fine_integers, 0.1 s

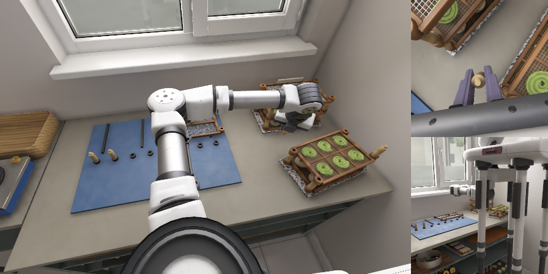R 651 -397 891, 32 -24 -92, -58 -81 0, 17. Base. Head -10 50. Camera 246 -13 1402, 63 -11 -77, -18 -98 0
65131,-39657,89064,28157,-8986,5861,1699,0,0,0,-1762,8783

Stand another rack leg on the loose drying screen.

64524,-45330,89669,27813,-9714,5933,1203,-9,1,-1,-1755,8783
